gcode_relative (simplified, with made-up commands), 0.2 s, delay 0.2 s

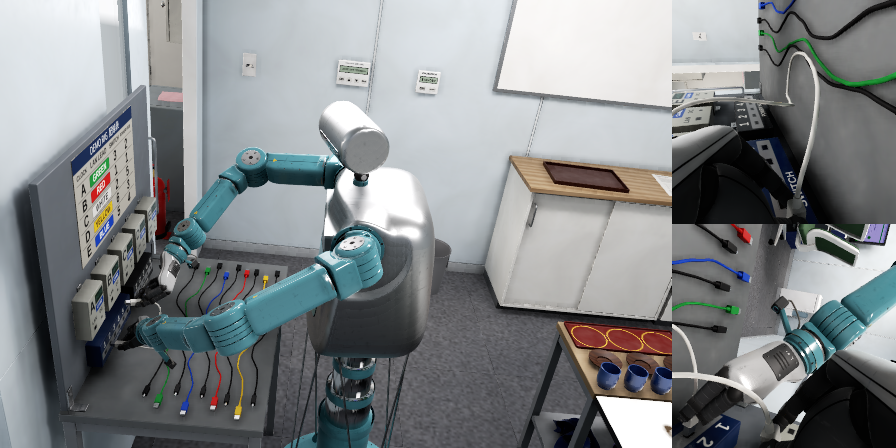R 590 74 177, 75 32 -57, -39 92 0, 3, tips 16 33 125, 16 59 126, 7 45 63. L 623 114 65, 74 -4 -68, 1 100 -5, 3, tips 15 -34 124, 16 -60 126, 6 -45 63. Base. Camera 155 1372 1138, -4 -89 -46, -99 -1 10

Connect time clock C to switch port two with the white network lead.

T1 G91 G1 X0.0 Y0.0 Z0.0 A0.0 B0.0 C0.0 S0.4
T2 G91 G1 X2.3 Y0.3 Z0.1 A0.1 B0.0 C-0.8 S0.0
